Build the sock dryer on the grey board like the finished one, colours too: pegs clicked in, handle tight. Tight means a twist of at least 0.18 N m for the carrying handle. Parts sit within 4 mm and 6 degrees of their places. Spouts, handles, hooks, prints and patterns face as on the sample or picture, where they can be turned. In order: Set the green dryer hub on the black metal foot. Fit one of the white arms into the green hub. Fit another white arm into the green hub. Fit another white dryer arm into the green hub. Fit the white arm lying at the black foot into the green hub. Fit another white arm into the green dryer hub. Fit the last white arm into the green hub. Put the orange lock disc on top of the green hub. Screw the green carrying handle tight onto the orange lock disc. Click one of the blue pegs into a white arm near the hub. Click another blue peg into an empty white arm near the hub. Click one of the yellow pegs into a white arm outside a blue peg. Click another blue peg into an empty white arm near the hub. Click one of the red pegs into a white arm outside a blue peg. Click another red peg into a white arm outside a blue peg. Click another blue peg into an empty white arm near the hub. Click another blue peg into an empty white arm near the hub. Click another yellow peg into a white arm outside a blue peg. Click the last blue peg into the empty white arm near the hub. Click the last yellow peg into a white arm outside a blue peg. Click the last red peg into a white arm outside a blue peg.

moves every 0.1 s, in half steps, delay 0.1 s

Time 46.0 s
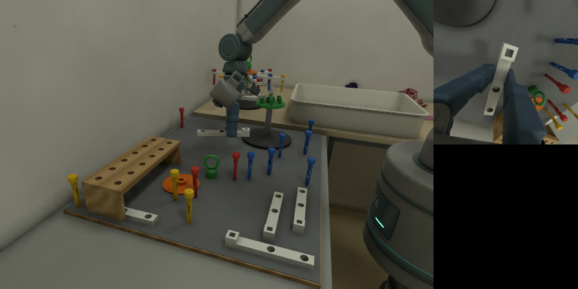C524 R515583452500599486509486401021e581461424

R546406559502472499500
R546410559501472497500
R544416560499474498500
R540434557500474500500
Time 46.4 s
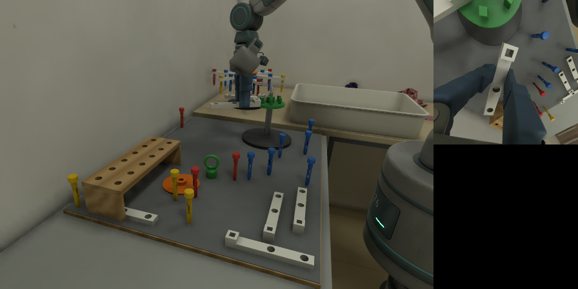C524 R525564466503599486529486405021e591455425

R537456548502478499500
R524490530502486499500
R513514514502492499500
R505516504
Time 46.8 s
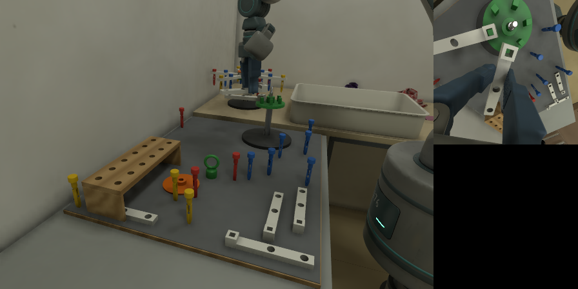C524 R530560473505599487540486409021e594454428

hold
hold
R502500496497500499500
R501504495495500496500
